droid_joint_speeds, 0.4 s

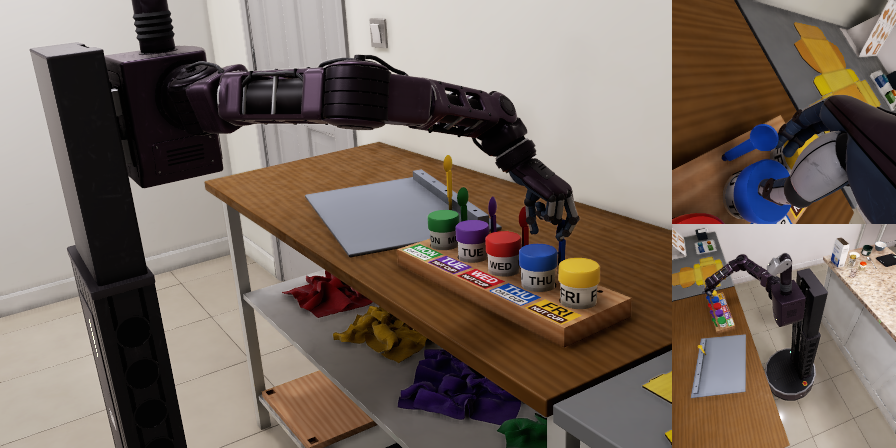R joints 105 70 -123 85 -120 68 -92, 494 -497 122, -4 3 -100, 45 -89 -4, 30, tips 12 18 105, 20 61 105, 5 60 105, -9 34 55, -18 33 50. Torso joints 704. Base. Camera -276 -1302 549, 42 84 -34, 88 -47 -9

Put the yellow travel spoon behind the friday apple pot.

[-0.01, -0.02, 0.01, 0.02, 0.00, 0.03, 0.04, 0.62, 0.000, 0.000, 0.000, 0.000, 0.000, 0.000, 0.000, 0.000, 0.000, 0.000, 0.000, 0.000, 0.000, 0.000, 0.000, 0.000, 0.000, 0.000, 0.000]
